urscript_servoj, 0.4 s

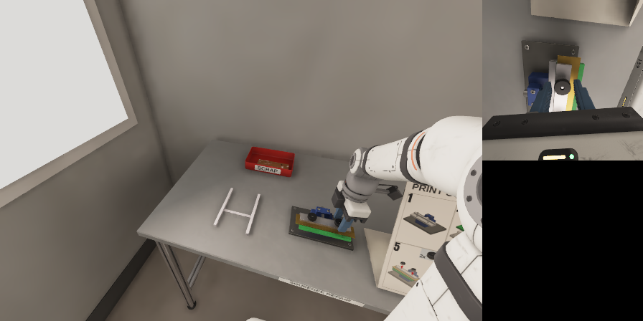R joints 7 2 126 0 51 76, 424 -41 88, 0 0 -100, -99 -12 0, 36. Torso joints 395. Camera 8 170 590, 78 18 -60, 23 -97 0
servoj([0.1144, 0.0396, 2.2057, 0.0013, 0.8983, 1.3348])
rq_move(171)
set_torso([0.395])

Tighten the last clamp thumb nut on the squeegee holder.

servoj([0.1145, 0.0441, 2.2005, 0.0012, 0.9043, 0.3407])
